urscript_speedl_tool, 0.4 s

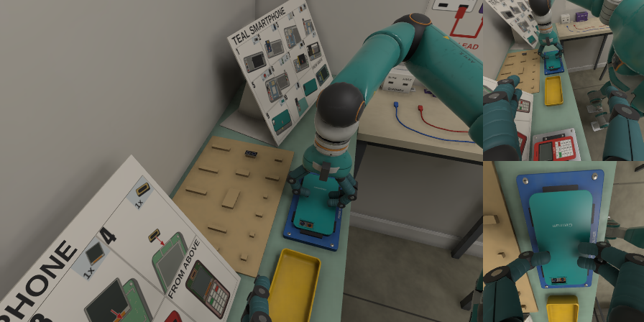R 155 508 422, 0 100 0, 95 0 -32, 36, tips 0 -26 128, 12 27 129, -12 26 129. L 74 319 96, 37 51 78, 87 11 -48, 126, tips 0 75 145, 12 -74 147, -12 -74 147. Camera 536, -1 68 73, 100 2 0

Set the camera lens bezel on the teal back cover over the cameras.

speedl(in_tool([0.001, 0.001, -0.010, 0.00, 0.00, 0.00]), a=5) # right
rq_move(172) # right
set_thumb([0.000, 0.000, 0.000]) # right
set_index([0.000, 0.000, 0.000]) # right
set_middle([0.000, 0.000, 0.000]) # right
speedl(in_tool([0.000, 0.000, 0.000, 0.00, 0.00, 0.00]), a=5) # left
rq_move(0) # left
set_thumb([0.000, 0.000, 0.000]) # left
set_index([0.000, 0.000, 0.000]) # left
set_middle([0.000, 0.000, 0.000]) # left
